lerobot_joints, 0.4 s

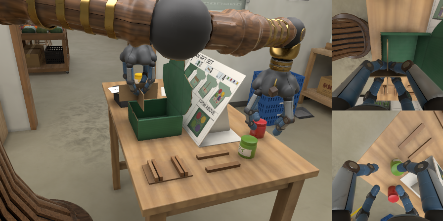R joints 35 83 -90 63 84 -86 -62, 853 -312 141, 0 1 -100, 1 100 1, 75, tips 0 -47 179, 47 0 179, 0 47 179, -47 0 179. L joints 28 90 -99 122 85 -83 -40, 507 4 168, 0 0 -100, 71 71 0, 6, tips 0 13 179, 13 0 178, 0 -13 178, -13 0 178. Torso joints 335. Base. Camera 299 -881 505, 31 85 -42, 95 -32 4
{"right_j1.pos": 35.5, "right_j2.pos": 82.8, "right_j3.pos": -90.4, "right_j4.pos": 62.5, "right_j5.pos": 84.0, "right_j6.pos": -86.1, "right_j7.pos": -62.3, "right_grip.pos": 38, "right_thumb_x.pos": 0.0, "right_thumb_y.pos": -47.2, "right_thumb_z.pos": 178.9, "right_index_x.pos": 47.3, "right_index_y.pos": 0.3, "right_index_z.pos": 178.7, "right_middle_x.pos": -0.1, "right_middle_y.pos": 47.3, "right_middle_z.pos": 179.1, "right_ring_x.pos": -46.7, "right_ring_y.pos": 0.3, "right_ring_z.pos": 178.6, "left_j1.pos": 28.1, "left_j2.pos": 90.4, "left_j3.pos": -98.8, "left_j4.pos": 122.3, "left_j5.pos": 85.3, "left_j6.pos": -82.5, "left_j7.pos": -40.4, "left_grip.pos": 3, "left_thumb_x.pos": 0.0, "left_thumb_y.pos": 12.7, "left_thumb_z.pos": 178.6, "left_index_x.pos": 13.0, "left_index_y.pos": -0.1, "left_index_z.pos": 178.2, "left_middle_x.pos": -0.2, "left_middle_y.pos": -13.4, "left_middle_z.pos": 178.1, "left_ring_x.pos": -13.2, "left_ring_y.pos": -0.3, "left_ring_z.pos": 178.2, "t1.pos": 335.0, "forward.pos": 0.0, "left.pos": 0.0, "turn_left.pos": 0.0}

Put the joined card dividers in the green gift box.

{"right_j1.pos": 36.3, "right_j2.pos": 83.0, "right_j3.pos": -90.4, "right_j4.pos": 64.2, "right_j5.pos": 83.9, "right_j6.pos": -86.2, "right_j7.pos": -61.5, "right_grip.pos": 38, "right_thumb_x.pos": 0.0, "right_thumb_y.pos": -46.5, "right_thumb_z.pos": 178.8, "right_index_x.pos": 47.4, "right_index_y.pos": 0.3, "right_index_z.pos": 178.7, "right_middle_x.pos": -0.1, "right_middle_y.pos": 46.9, "right_middle_z.pos": 179.0, "right_ring_x.pos": -46.0, "right_ring_y.pos": 0.3, "right_ring_z.pos": 178.6, "left_j1.pos": 28.1, "left_j2.pos": 90.6, "left_j3.pos": -98.6, "left_j4.pos": 123.1, "left_j5.pos": 85.3, "left_j6.pos": -82.7, "left_j7.pos": -39.7, "left_grip.pos": 0, "left_thumb_x.pos": 0.0, "left_thumb_y.pos": 3.2, "left_thumb_z.pos": 173.0, "left_index_x.pos": 0.0, "left_index_y.pos": 1.6, "left_index_z.pos": 170.3, "left_middle_x.pos": -0.3, "left_middle_y.pos": -0.3, "left_middle_z.pos": 170.1, "left_ring_x.pos": 0.4, "left_ring_y.pos": -0.2, "left_ring_z.pos": 170.2, "t1.pos": 334.9, "forward.pos": 47.8, "left.pos": 0.0, "turn_left.pos": -0.3}
